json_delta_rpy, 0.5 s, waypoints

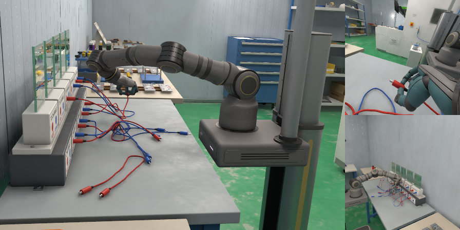R 436 -273 96, -7 -54 -84, -99 12 1, 2, tips 13 29 90, 16 49 92, 5 38 52. Base. Camera 502 1276 439, -16 -95 -26, -99 15 5

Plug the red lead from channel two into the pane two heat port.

{"arm": {"position": {"x": 5.9, "y": 4.1, "z": 19.2}, "rotation": {"roll": 0.5, "pitch": 0.0, "yaw": 7.2}, "grip": 0.00, "thumb": {"thumb_x": 1.1, "thumb_y": 6.6, "thumb_z": -3.0}, "index": {"index_x": 1.0, "index_y": -6.8, "index_z": -3.9}, "middle": {"middle_x": 0.0, "middle_y": 0.0, "middle_z": 0.4}}}
